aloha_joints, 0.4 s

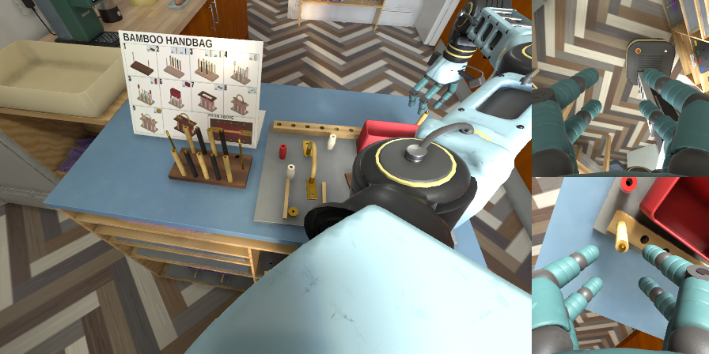R joints 76 111 -89 47 -78 85 52, 106 -789 139, 0 0 -100, 45 89 0, 40, tips 19 -28 131, 19 29 131, -19 27 131, -19 -27 131. L joints 155 67 -118 116 -54 109 -41, 343 278 370, 0 0 -100, 0 -100 0, 40, tips 19 28 131, 19 -28 131, -19 -28 131, -19 28 131. Torso joints 756. Base. Head -51 54. Camera 98 -58 566, 37 -45 -81, -77 -63 0
[2.704, 1.161, -2.066, 2.022, -0.947, 1.896, -0.714, 0.36, 0.019, 0.028, 0.131, 0.019, -0.028, 0.131, -0.019, -0.028, 0.131, -0.019, 0.028, 0.131, 1.333, 1.940, -1.550, 0.820, -1.370, 1.482, 0.910, 0.36, 0.019, -0.028, 0.131, 0.019, 0.029, 0.131, -0.019, 0.027, 0.131, -0.019, -0.027, 0.131, 0.756, 0.000, 0.000, 0.000, -0.883, 0.944]

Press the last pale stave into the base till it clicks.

[2.704, 1.161, -2.066, 2.022, -0.947, 1.895, -0.714, 0.36, 0.019, 0.028, 0.131, 0.019, -0.028, 0.132, -0.019, -0.028, 0.132, -0.019, 0.028, 0.132, 1.349, 1.941, -1.603, 0.834, -1.349, 1.449, 0.915, 0.21, 0.019, -0.016, 0.131, 0.019, 0.017, 0.131, -0.019, 0.016, 0.131, -0.019, -0.016, 0.131, 0.756, 0.000, 0.000, 0.000, -0.882, 0.944]
